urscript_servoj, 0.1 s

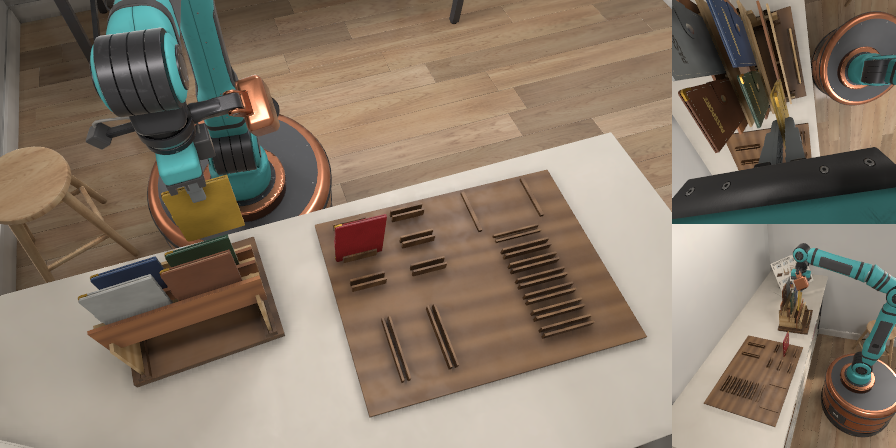R joints 18 -8 89 1 99 -98, 534 -148 323, 1 1 -100, -99 16 -1, 6. Base. Camera 998 -154 930, -45 23 -86, 47 88 -1
servoj([0.3088, -0.1450, 1.5525, 0.0105, 1.7272, -1.7162])
rq_move(242)
set_base([0.000, 0.000, 0.0000])

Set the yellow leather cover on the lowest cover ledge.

servoj([0.4498, -0.1276, 1.5565, -0.0058, 1.7028, -1.8752])
rq_move(255)
set_base([0.000, 0.000, -0.0001])
